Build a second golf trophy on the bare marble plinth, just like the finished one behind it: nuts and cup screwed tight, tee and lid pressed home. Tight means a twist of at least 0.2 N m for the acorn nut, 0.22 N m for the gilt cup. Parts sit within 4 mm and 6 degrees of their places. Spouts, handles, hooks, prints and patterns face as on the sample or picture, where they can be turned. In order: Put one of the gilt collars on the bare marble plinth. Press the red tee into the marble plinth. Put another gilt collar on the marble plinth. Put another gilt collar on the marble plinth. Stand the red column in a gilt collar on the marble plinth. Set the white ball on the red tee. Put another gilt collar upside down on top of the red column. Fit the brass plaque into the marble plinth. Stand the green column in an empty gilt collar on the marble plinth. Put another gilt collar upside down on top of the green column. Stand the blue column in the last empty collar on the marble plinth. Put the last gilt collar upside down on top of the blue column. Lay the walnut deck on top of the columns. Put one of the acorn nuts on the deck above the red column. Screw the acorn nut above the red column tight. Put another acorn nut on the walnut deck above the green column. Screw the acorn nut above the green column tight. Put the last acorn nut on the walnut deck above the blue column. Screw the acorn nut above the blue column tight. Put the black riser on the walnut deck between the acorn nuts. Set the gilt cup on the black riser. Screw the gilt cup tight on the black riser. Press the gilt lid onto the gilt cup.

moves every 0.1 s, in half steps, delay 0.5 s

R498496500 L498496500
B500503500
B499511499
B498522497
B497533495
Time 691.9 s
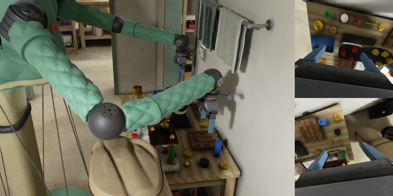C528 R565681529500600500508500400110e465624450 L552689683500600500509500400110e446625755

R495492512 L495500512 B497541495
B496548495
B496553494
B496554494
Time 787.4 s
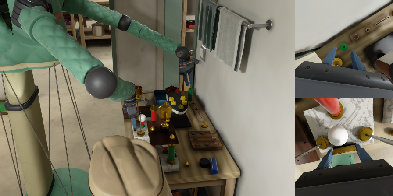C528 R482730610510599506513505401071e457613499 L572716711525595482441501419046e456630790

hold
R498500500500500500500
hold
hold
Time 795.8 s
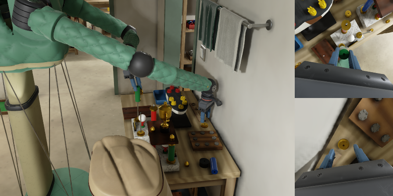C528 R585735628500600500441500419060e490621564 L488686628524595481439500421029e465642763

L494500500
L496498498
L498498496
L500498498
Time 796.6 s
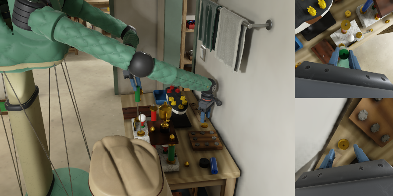C528 R585735628500600500441500419060e490621564 L487686628524595481439500421029e465643763

hold
hold
hold
R496510500 L498512500
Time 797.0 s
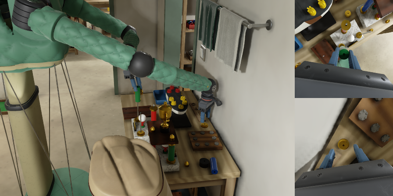C528 R585735627500600500441500419060e490621564 L488686628524595481439500421029e465643763

R498524502 L496530502
R498534502 L496552502
R498532502 L498564502
R496524502 L496572502e484522499
R496518500 L498572502
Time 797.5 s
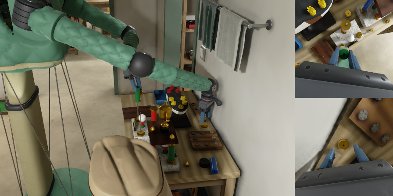C528 R585735627500600500441500419060e490622565 L487687628524595481439500421029e464643763

R498510498 L496562502
R496504500 L496552502
L496534502
L496520502
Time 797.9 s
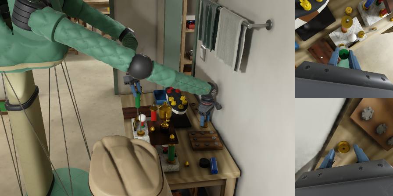C528 R585742628500600500441500419060e489626569 L487697628524595481439500421029e461648763

L496510502
L498506502
hold
hold
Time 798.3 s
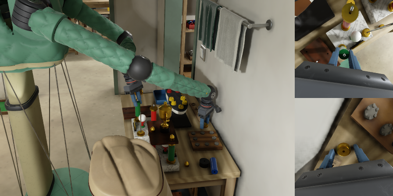C528 R585746628500600500441500419060e488628571 L487711628524595481439500421029e458653763

R498496500500500498460 L496498502500500500513
R498496500500500498460
R496494500500500500460
R496494500500500500460
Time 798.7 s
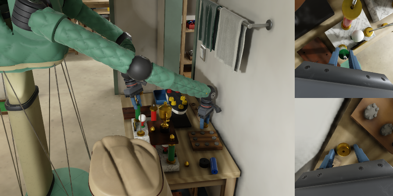C528 R585746628500600500441500419060e488628571 L487715628524595481439500421029e456654763

R498494500500500500490
R498494500500500500490
R496496500500500500490
R496496500
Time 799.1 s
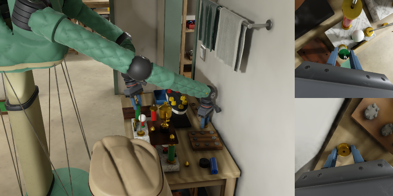C528 R585746628500600500441500419043e488628571 L487715628524595481439500421042e456654763

hold
hold
hold
hold
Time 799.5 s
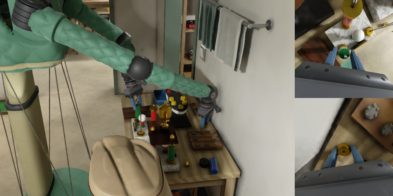C528 R585746628500600500441500419043e488629571 L487715628524595481439500421042e456654763

hold
hold
R498494498
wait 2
R496494500
hold
R496492500 L498494500
R498474500 L494478504
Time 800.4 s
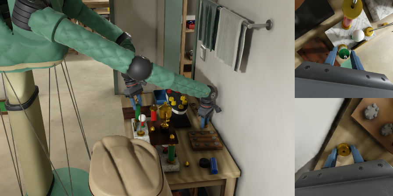C528 R585746628500600500441500419043e488629571 L487715628524595481439500421042e456654763

R496454498 L488458507498500498518e509482512
R489436489e509470479 L484430505489500485500e502480528
R479430475502496502500e506466460 L484412499480500471500
R468420460507488510500e499468442 L485408491472500460500
R455420451511480517500e490476436 L489414483467498452500
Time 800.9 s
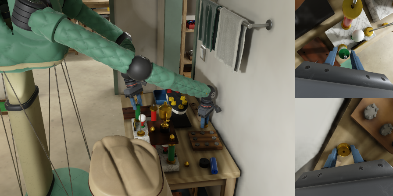C528 R585745628500600500441500419043e488628569 L487714628524595481439500421042e457654763

R449422443517474519500e488478431 L491418479465498450500
R444426441519470523500e478482431 L495418478463498448500
R440430441523468525500 L495422478463498448500
R437432446527466524500 L493422478463500448500
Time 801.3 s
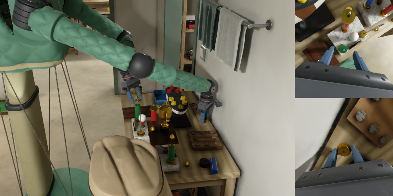C528 R583734625500600501442501419043e489620559 L485701629534590474439500421060e456651769

R435434446531462524500 L493420478463500448500e438548506
R431434446533460524500 L493416478463498448500e442550495
R425434448537462524500 L493416476465498450500e453548483
R419434453543462521500 L496418474467500454500e464542474
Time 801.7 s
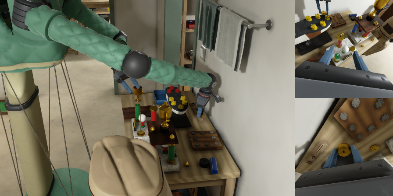C528 R571716612484598512460505409043e483612534 L483681625565559452441501420060e443659776

R415436459547462521500 L503438476476500467500
R412434465549464521500 L507462482487500481500
R409434477549466519500e466514464 L507480490493500488500
R407432487551468517500e464516466 L506490496496500494500
